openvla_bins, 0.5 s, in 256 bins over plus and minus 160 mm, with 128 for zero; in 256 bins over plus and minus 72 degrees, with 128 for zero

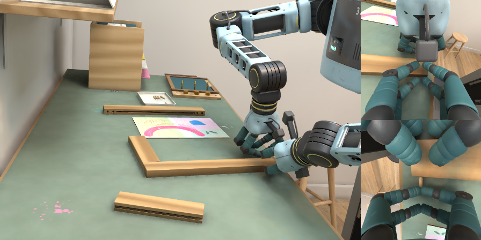R 198 88 1055, 0 85 52, -95 16 -27, 0, tips 19 -6 109, 19 7 110, -19 6 109, -19 -6 109. L 221 97 961, -20 24 95, 96 -16 24, 4, tips 19 10 131, 19 -10 131, -19 -10 131, -19 10 131. Base. Camera 396, 10 -95 -31

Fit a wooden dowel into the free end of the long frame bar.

131 130 121 128 127 127 0 128 128 128 128 128 128 128 128 128 128 128 128 128 128 128 128 128 128 10 128 128 128 128 128 128 128 128 128 128 128 128 128 128 128
